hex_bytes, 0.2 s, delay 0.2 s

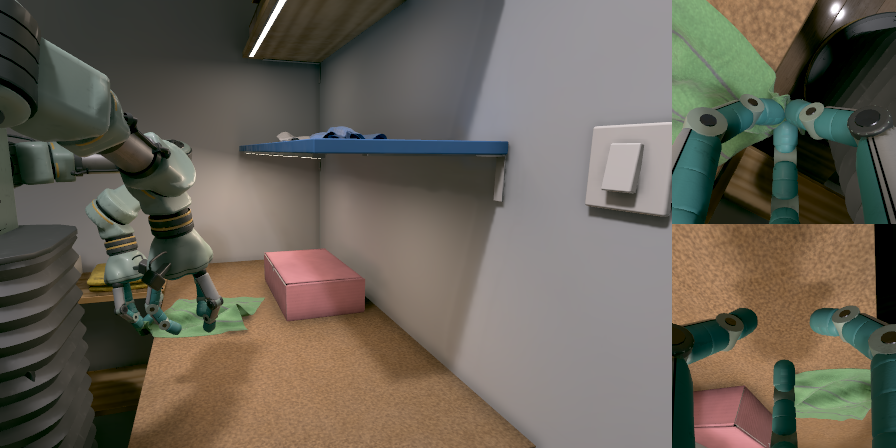R -223 265 633, 10 98 17, -85 0 53, 44, tips 0 -30 147, 26 15 147, -26 15 147. L -404 354 831, 23 97 -9, -21 -4 -98, 1, tips 0 9 143, 7 -3 143, -8 -3 143. Base. Camera 385, 0 17 99, 100 -1 0

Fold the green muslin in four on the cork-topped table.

7F57F780A800800800B0B80080080080080080080080080080A7F8808800800800F08800800800800800800800800800800800800
